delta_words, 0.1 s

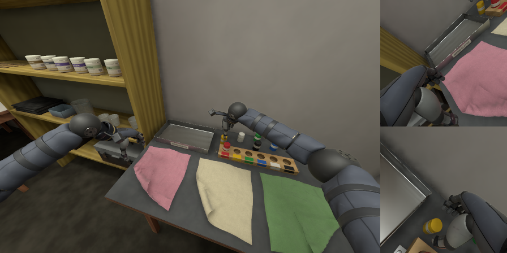R 195 448 566, 0 100 0, 15 0 99, 58, tips 15 10 124, 21 83 126, 4 83 126, -12 84 122, -28 86 109. L -245 410 394, 0 100 1, -45 1 -89, 79, tips 15 1 125, 21 -94 126, 4 -94 125, -12 -95 122, -28 -95 107. Base. Camera 533, 0 58 81, 100 0 0

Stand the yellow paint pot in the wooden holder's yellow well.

R left 1 down 5 away 1 tipaway 0 close 2t500503500i500498500m500498500r500498500l500498500 L right 0 close 1t500500500i500500500m500500500r500500500l500500500 B500500500
